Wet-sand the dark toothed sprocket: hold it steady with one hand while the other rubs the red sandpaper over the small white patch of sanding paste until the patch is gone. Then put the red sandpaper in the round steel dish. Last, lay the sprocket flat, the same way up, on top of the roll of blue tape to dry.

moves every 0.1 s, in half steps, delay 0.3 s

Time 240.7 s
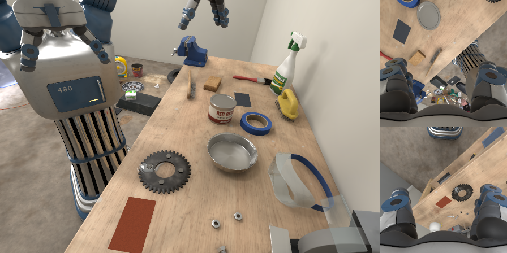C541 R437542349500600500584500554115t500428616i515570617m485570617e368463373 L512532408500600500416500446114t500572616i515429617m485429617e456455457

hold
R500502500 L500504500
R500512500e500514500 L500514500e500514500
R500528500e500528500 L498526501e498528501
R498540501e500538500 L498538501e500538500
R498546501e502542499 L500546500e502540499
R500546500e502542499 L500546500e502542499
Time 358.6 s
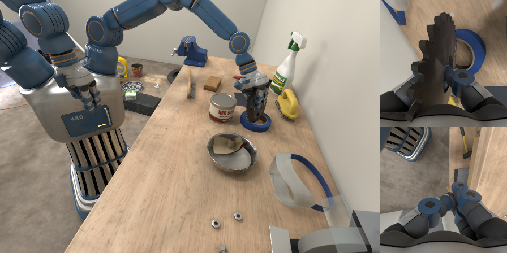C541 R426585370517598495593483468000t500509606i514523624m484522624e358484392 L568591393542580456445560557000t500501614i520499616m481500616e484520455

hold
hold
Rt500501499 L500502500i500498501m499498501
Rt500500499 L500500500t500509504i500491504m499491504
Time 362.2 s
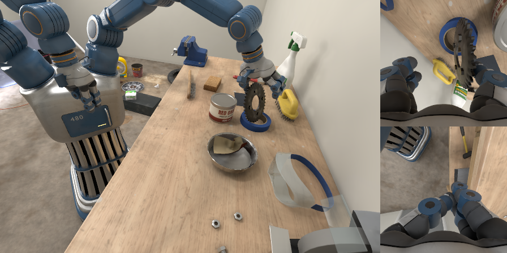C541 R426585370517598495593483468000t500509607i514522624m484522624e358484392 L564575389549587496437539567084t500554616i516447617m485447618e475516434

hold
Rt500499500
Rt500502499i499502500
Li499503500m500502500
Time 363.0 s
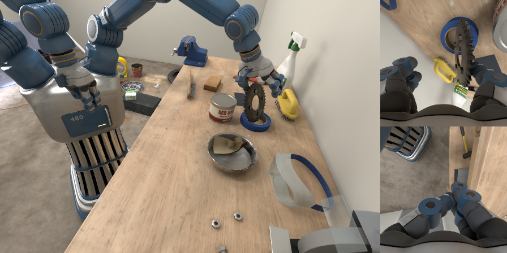C541 R426585370517598495593483468000t500509607i514522624m484522624e358484392 L564575389551586495438541567083t500554616i515448617m485448618e473514434

L503498510489508509500i500505500m500505500
Rt500500499 L503498510486508512500i500505500m500505500
L505498512486508512500i500505500m500505500
Rt500501499 L505498512488508513500i500505500m500505500
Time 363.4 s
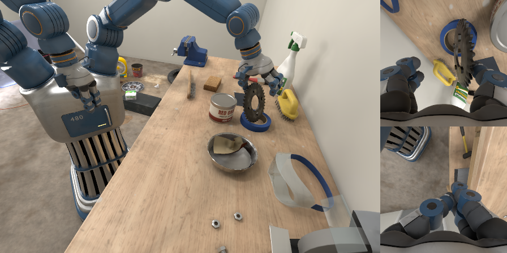C541 R426585370517598495593483468000t500510607i514522624m484522624e358484392 L564575391547587488438542566078t500554616i515453617m485453618e474513438

Rt500500499 L503500510489508512500i500505500m500505500
L502502509489506509500i500505500m500505500
L501502507491504508500i500505500m500505500
Rt500501499 L500500506494504505500i500505500m500505500
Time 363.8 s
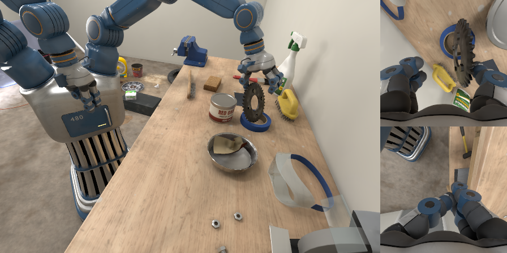C541 R426585370517598495593483468000t500509607i514522624m484522624e358484392 L565574393538590477438543565073t500554616i515458617m485458618e478514444

L500502506i500505500m500505500
L498502504499500498500i500505500m500505500
Li500505500m500506500
L497502503i500505500m500505500
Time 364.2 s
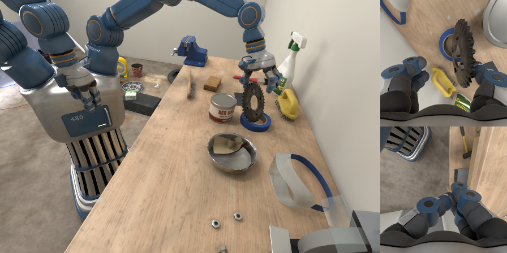C541 R426585370517598495593483468000t500509607i514522624m484522624e358484392 L565575395533590471438544565069t500554616i515463617m485462618e480516448

Li500505500m500506500
L497502503499500498500i500505500m500506500
L497502503i500505500m500506500
L497502503i500505500m500506500
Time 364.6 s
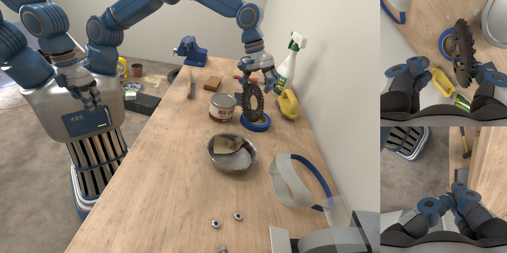C541 R426585370517598495593483468000t500509607i514522624m484522624e358484392 L565576395533590471438544565063t500554616i515468617m485468618e480515449

L498500504i500505500m500506500
L498500504499500498500i500505500m500506500
L497502503i500505500m500506500
L497502503i500505500m500506500
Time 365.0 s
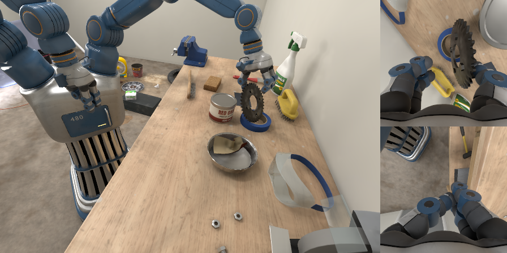C541 R426585370517598495593483468000t500509607i514522624m484522624e358484392 L564576396534589470438545565058t500554616i515473618m485473618e479514449

Ri499502500 L497500503i500506500m500506500
L497502503i500506500m500506499
L497502503499502498500i500506500m500507499
L497500503i500506500m500508502
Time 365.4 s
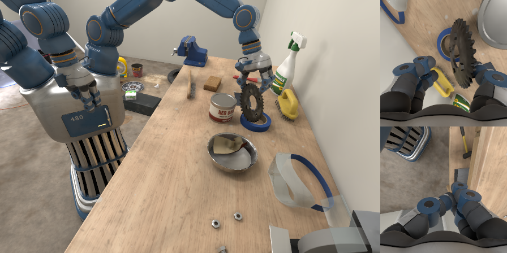C541 R426585370517598495593483468000t500509607i514522624m484522624e358484392 L564577397535589470439546564052t500554616i515478618m485480618e479513450

Li500507502
Li500508502m500508501
Rt500502499 Li500509500m500507498
Lm500506498
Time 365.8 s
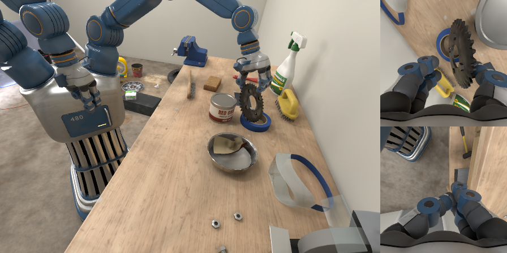C541 R426585370517598495593483468000t500509607i514522624m484522624e358484392 L563577397535588469440547565046t500554616i515484618m485486620e478512451

Lt500497501i500504498m500502499
Rt500501499 Lt500490500i500507495m500506496
Lt500481499i500511492m500511493
Lt500477497i500514490m500515490
